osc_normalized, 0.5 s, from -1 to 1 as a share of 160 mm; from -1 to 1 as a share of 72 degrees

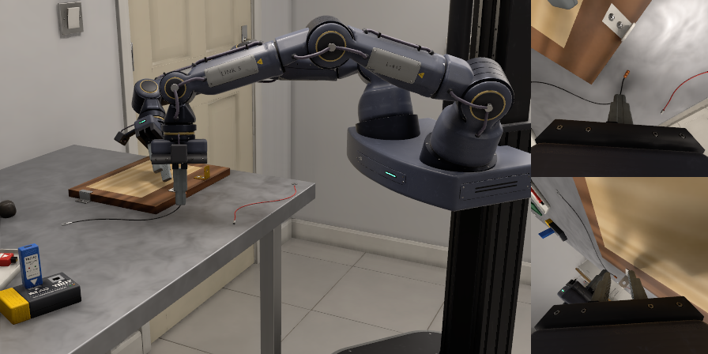R 666 -106 906, 8 81 -59, -55 -45 -70, 31. L 666 38 889, 8 20 -98, -95 30 -2, 0. Camera 1016 1336 1372, -36 -88 -31, -92 38 -1

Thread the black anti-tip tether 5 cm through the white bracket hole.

[0.000, 0.000, 0.000, 0.000, 0.000, 0.000, 0.43, -0.266, -0.085, 0.018, -0.017, 0.031, 0.422, 1.00]
